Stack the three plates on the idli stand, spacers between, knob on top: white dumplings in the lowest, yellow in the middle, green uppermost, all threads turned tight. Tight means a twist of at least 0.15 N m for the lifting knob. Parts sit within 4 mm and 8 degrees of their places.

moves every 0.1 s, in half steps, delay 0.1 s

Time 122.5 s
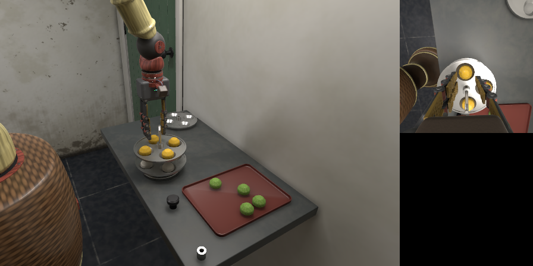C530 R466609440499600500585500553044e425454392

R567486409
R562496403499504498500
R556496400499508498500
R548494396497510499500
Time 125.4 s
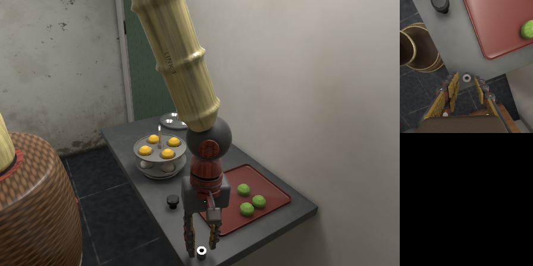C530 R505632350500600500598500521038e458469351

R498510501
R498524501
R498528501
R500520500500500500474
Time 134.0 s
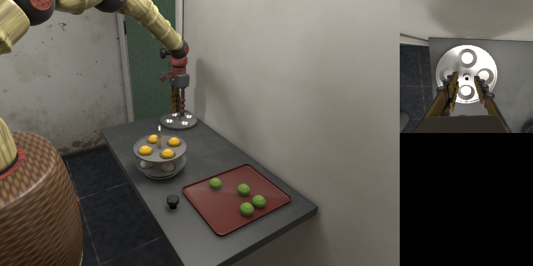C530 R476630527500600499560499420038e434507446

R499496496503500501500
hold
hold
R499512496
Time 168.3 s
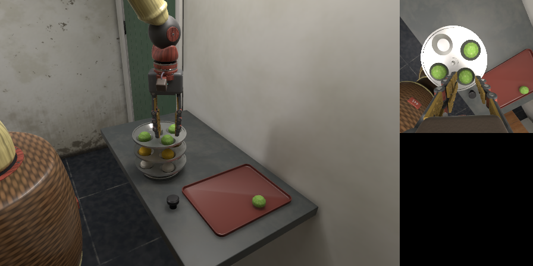C530 R478596423500600500600500504044e423448381

R572498457501498502500
R586534457
R593552459500496500500
R594552461499496498500
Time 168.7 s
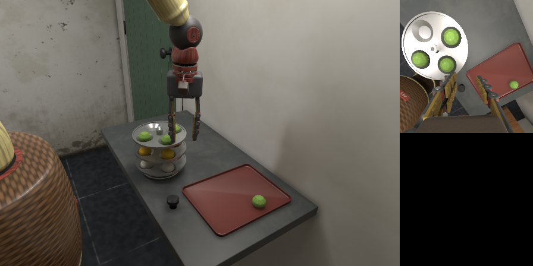C530 R496601415499600501600501506048e435453380

R593550459499496498500
R593550462
R594552464501498497500
R594552464501498497500
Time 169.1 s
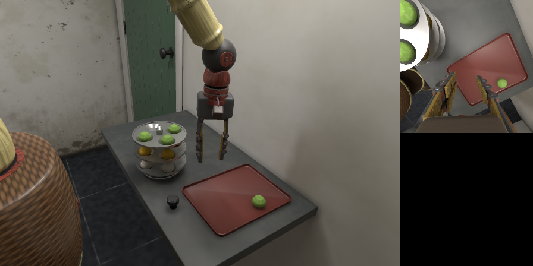C530 R513610408498600500600501508048e447461380

R595550463499496498500
R596550464
R593550466499498496500
R587548468499498496500
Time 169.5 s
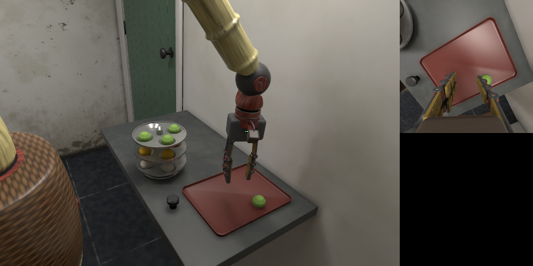C530 R535623399498600500599502510048e466477377

R571538474499496496500
R552528480
R528512491501498497500
R508502497
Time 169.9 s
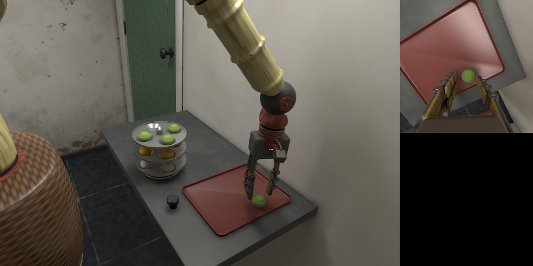C530 R547630394499600500599501513048e474486375

hold
hold
hold
hold
hold
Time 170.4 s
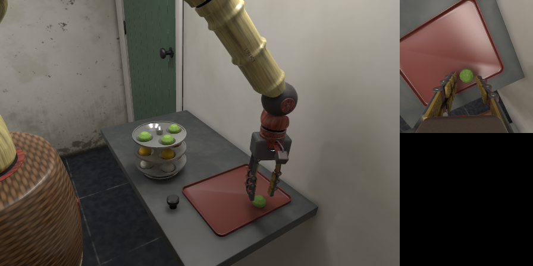C530 R547630394500600500599500513048e474486375

R497496502
hold
R496496501
hold
hold
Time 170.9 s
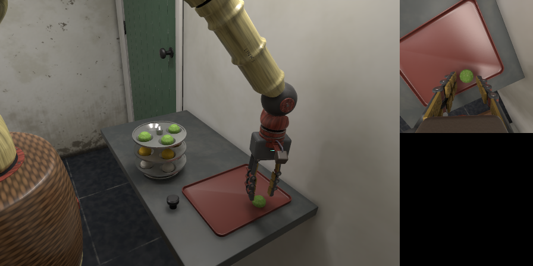C530 R547630395500600500599500513048e474486375

R498512501
R498526501
R497530499
R500520500500500500481
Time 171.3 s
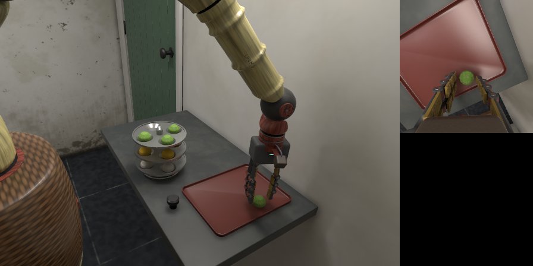C530 R547634395499600500599501513048e475489376

R498508501
R497502499
hold
hold
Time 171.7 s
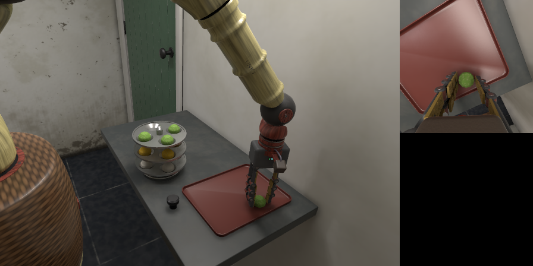C530 R547636395499600500599501513038e476491376

hold
hold
hold
R497496499499500498493
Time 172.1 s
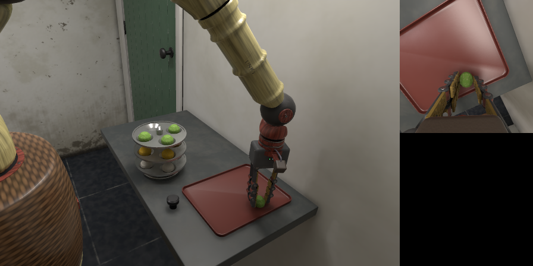C530 R547636395499600500599501513032e476491376

hold
hold
R498472501
R492446503500500500506
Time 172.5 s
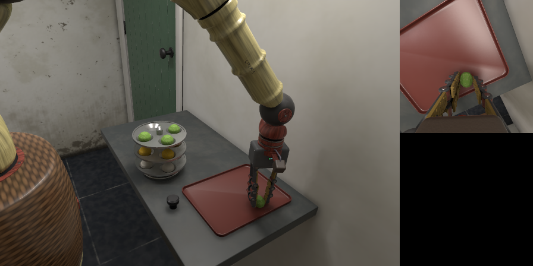C530 R547635395500600500599500512031e475490376

R472424516500496500500
R445424530500490500508
R424430544500488500500
R414440551501488502500
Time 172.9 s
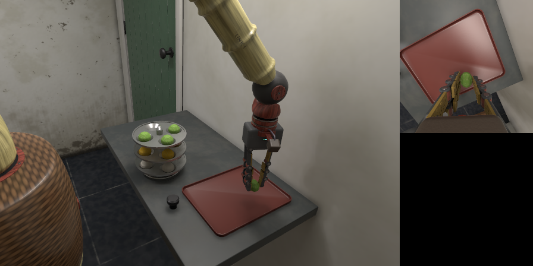C530 R538620400501600500598499518030e465476378

R407450555499488503500
R407454555499488503500
R407454555501488502500
R406452554501488502500
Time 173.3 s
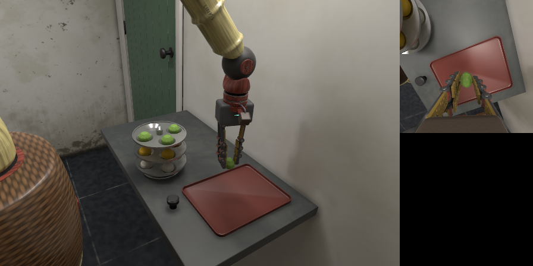C530 R522612410501600500597499525030e455468381

R404452555499488503500
R405454556499486503500
R405454556501488502500
R407454555501488502500
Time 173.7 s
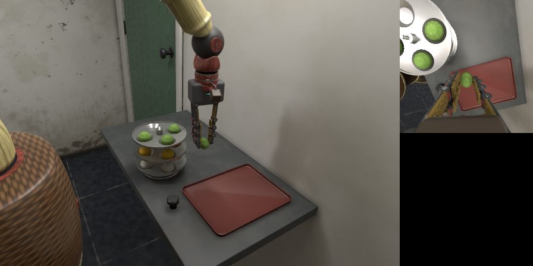C530 R500602423501600500594499535030e438456385

R406452554501488502500
R406454554501488502500
R407456555501488502500
R407460555499488503500
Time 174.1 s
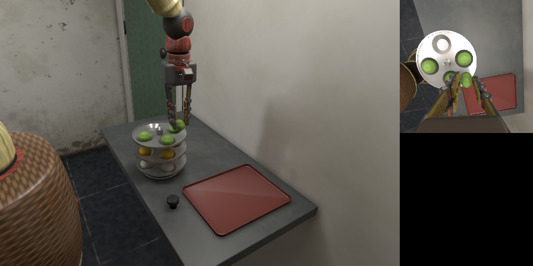C530 R483594433501600500591499541030e427450386

R405480556499488503500
R410504553502488503500
R434538537502488503500
R464558522502488503500
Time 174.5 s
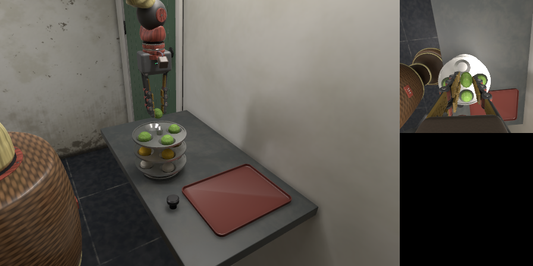C530 R463593446501600500586500550030e416448389

R486556507501492502500
R496538501
R499514498
hold
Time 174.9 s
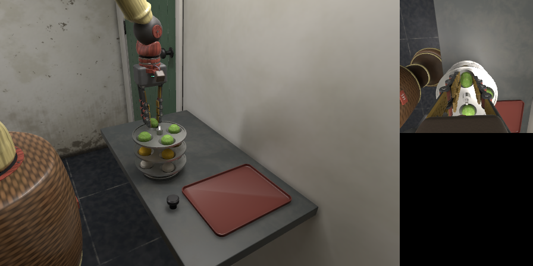C530 R462602447500600500585500553030e419452394

hold
R499498498
hold
hold
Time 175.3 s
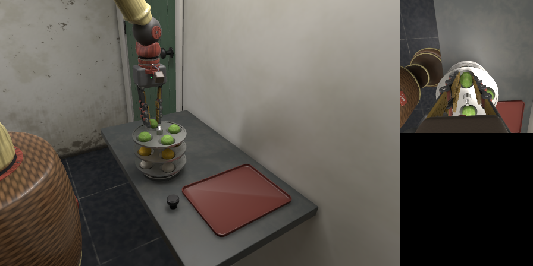C530 R462602447500600500585500553030e419452394

R501498494
hold
hold
R501496497
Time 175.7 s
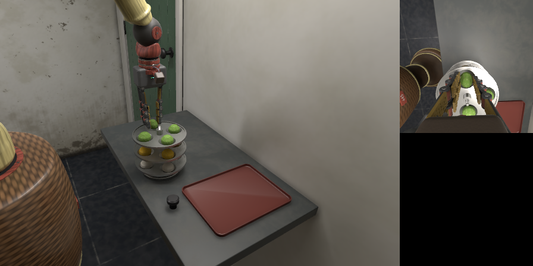C530 R462602447500600500585500553030e419452394

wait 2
R499504496
R500508493500500500515
R501506494
R501500497
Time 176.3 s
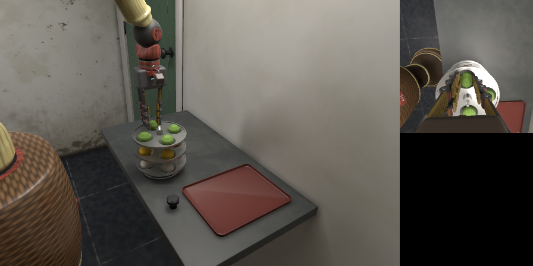C530 R462604446500600500585500553030e420453395

hold
hold
hold
hold
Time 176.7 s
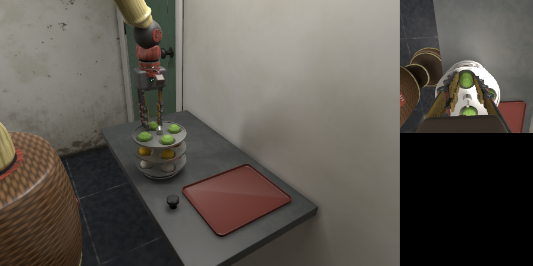C530 R462604446500600500585500553044e420453395

hold
R501494497
R503474493
R508454487500500500505
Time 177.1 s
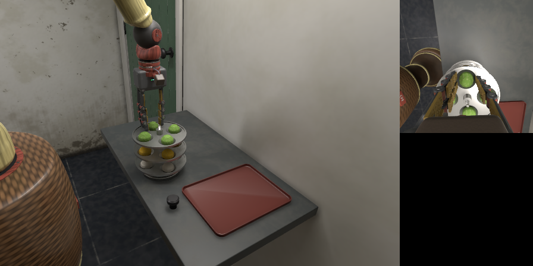C530 R462604446500600500585500553045e420453395

R525444466500498500500
R543452445500496500500
R557478428501494502500
R564504419500494500500
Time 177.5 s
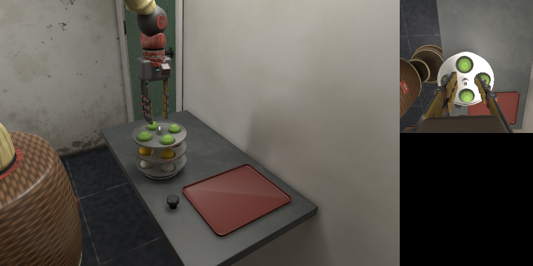C530 R468594438500600500584500555045e418448387

R561522416498494501500
R555528413499494498500
R546530407499494498500
R535528402499494498500
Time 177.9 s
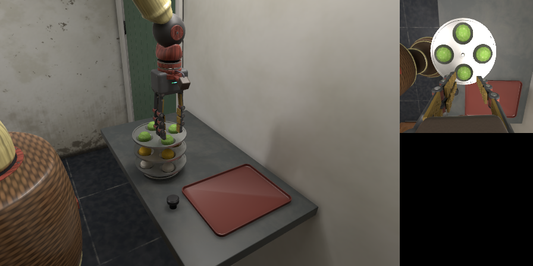C530 R482600418500600501581500559050e426449380

R520530397499494498500
R510534400499494498500
R500550411497494499500
R498568425497494499500
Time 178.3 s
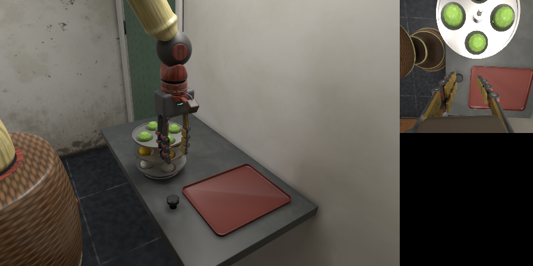C530 R485607398500600501578500562050e431451373

R496584447497494499500
R498588468499494498500
R496578483499494498500
R496558493499494498500
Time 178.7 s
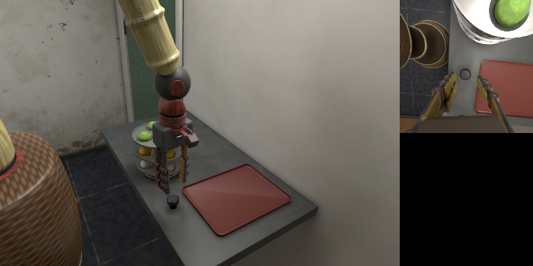C530 R485625390499600500575500566050e442461374

R496530498
hold
hold
hold
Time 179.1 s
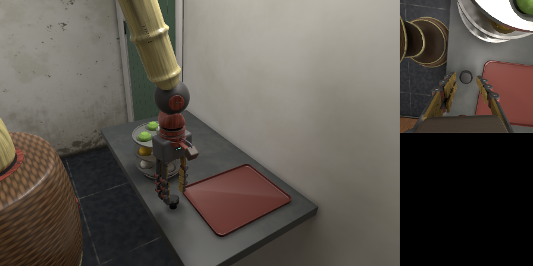C530 R485629390500600500574500567050e445464375

hold
hold
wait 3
R497512499
R498526501
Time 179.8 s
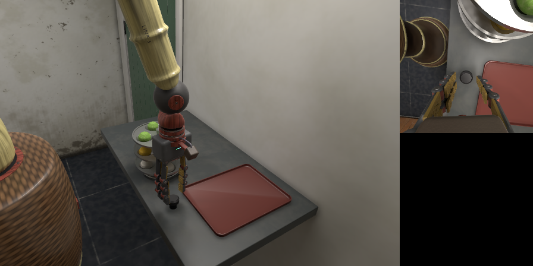C530 R485629390500600500574500567050e445464375

R497528499
R500520500502500499476
R499510498
hold
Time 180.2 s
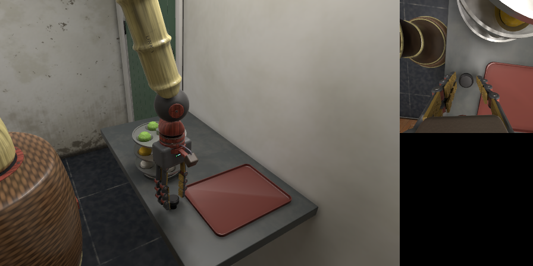C530 R485635390500600500574500567050e449468376

R497498499500500500500
hold
hold
hold
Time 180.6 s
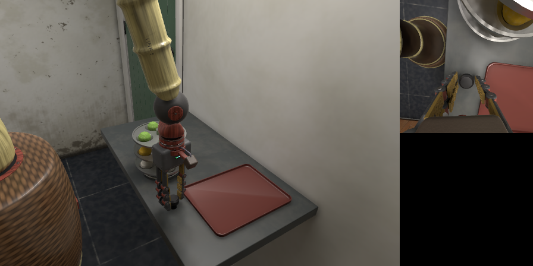C530 R484635390500600500574500567035e449468376

hold
hold
R499474498500486500500
R499448498500470500500
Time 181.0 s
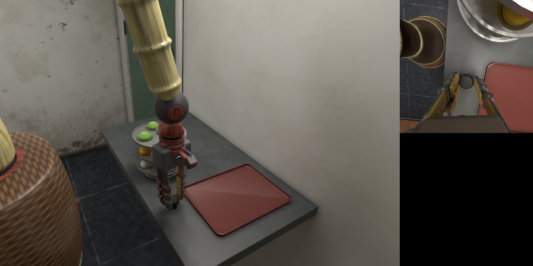C530 R484635390500600500574500568034e448467376

R499418503500464500500
R493404507500464500500
R488402529500464500500
R478410553498464501500
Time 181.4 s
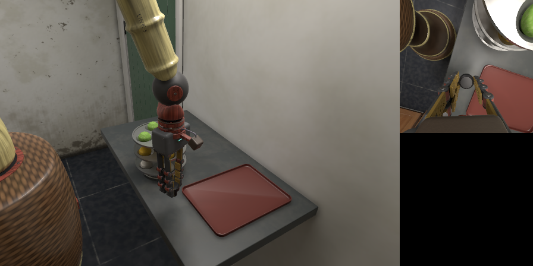C530 R484618391501600500554499584034e435455373

R476418572499464503500
R473422578499464503500
R471426579501464502500
R470426578501462502500
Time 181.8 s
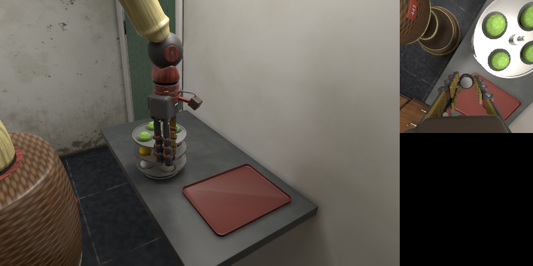C530 R479602406500600499531501595034e423447375

R470426578501464502500
R471426579501464502500
R474430580501464502500
R474436576501464502500
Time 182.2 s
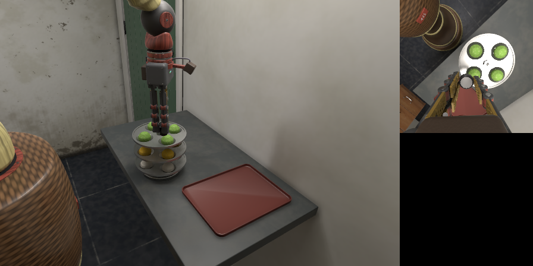C530 R473587423500600499505501600034e414443377

R477452563501464502500
R483468547501466502500
R491486526501478502500
hold
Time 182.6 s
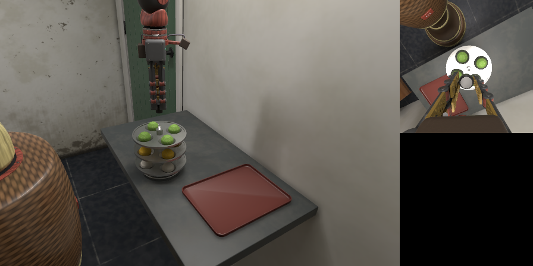C530 R469579434500600499483501598034e412442378

hold
hold
hold
hold
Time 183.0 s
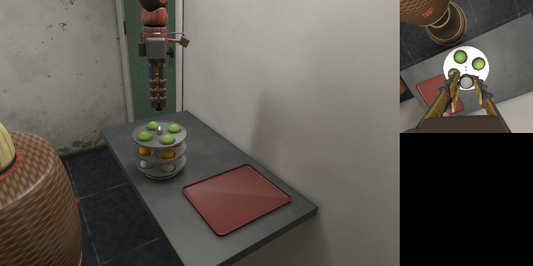C530 R469579436500600500479500598034e412442379

R501496497
R501496494
hold
hold
hold
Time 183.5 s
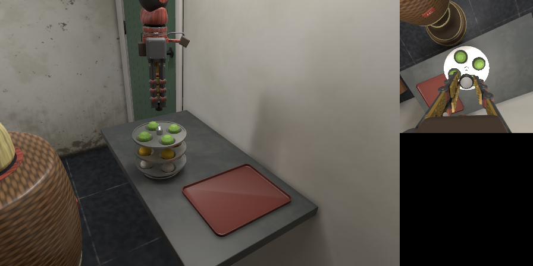C530 R469579435500600500479500598034e412441379

R499522498
R498546497
R498558497
R501548497
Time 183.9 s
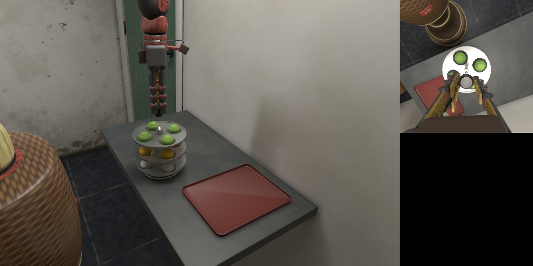C530 R469585435500600499479501598034e414443381

R501532497
R498520497
R498512497
R499514496
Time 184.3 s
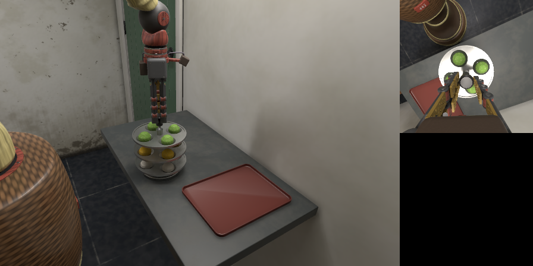C530 R469592435500600500479500598034e417446384

R501516497
R502516499
hold
R500506500
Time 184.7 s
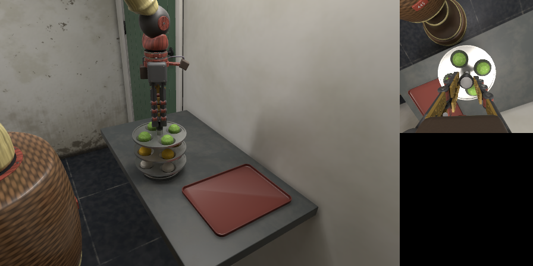C530 R469595435500600499479501598034e419447386

hold
hold
R500506500502542499500
R500506500502586499500
R500506500502608499500
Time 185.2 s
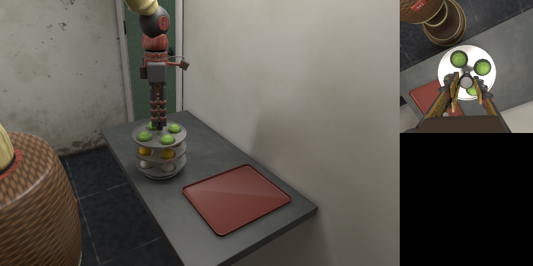C530 R469595435500600499498501600034e419448386

R499506498502610499500
R499506498502610499500
R499506498502610499500
R499506498502612499500
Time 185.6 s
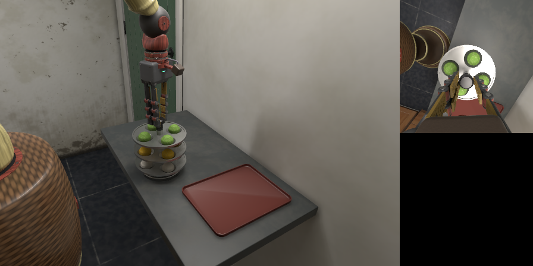C530 R469595435500600499562501579034e419448386

R499506498502612499500
R498506497502610499500
R498506497502610499500
R498506497501610497500
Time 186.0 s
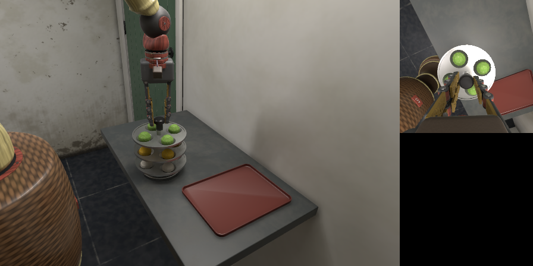C530 R469595435499600500600501502034e419448386

R498506497501612497500
R498506497502612499500
R496506498502610499500
R496506498500610500500
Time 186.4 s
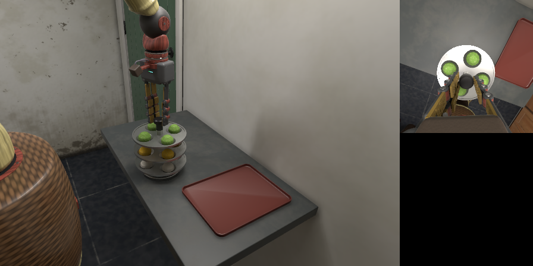C530 R470595435500600500572500430034e419448386

R496506498500610500500
R496506498500610500500
R494504499500610500500
R494504499502612499500
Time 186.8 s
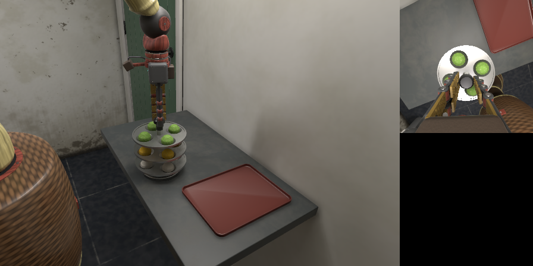C530 R470595435500600500502500400034e419448386

R494504499502612499500
R494504499500610500500
R496504501500610500500
R496504501502610499490
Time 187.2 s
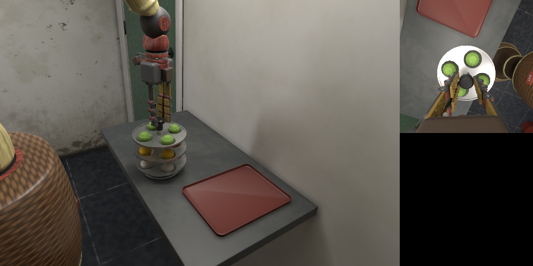C530 R470595435500600500438500422034e419448386

R496504501502610499500
R496504501502610499500
R497504502502612499500
R497504502502612499500
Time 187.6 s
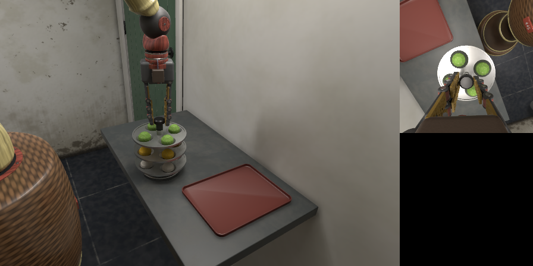C530 R469595435499600500400499498034e419448386

R497504502501604497510
R498504501501566497500
R498504501502526499500
R498504501500506500500
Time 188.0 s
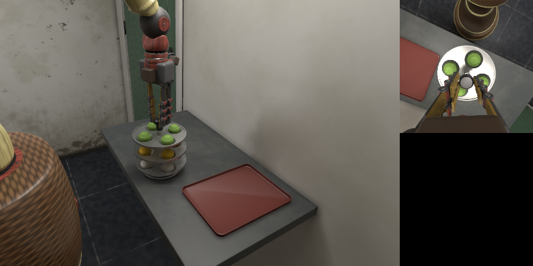C530 R469595435500600500416500554035e419448386

hold
hold
R499494496502492499500
R499496496502454499500
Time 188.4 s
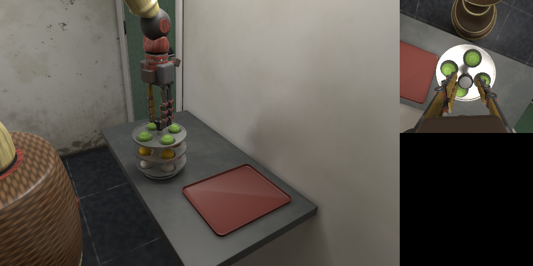C530 R469596435500600500416500554044e419448386

R501496497500412500500
R499498498500388500500
R499498498500384500500
R499498496498384501500
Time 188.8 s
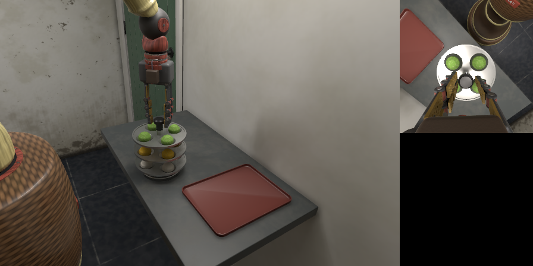C530 R469596435500600500400500505044e419448386

R501496497498384501500
R501496497501384502500
R501498497501384502500
R499498496500384500500
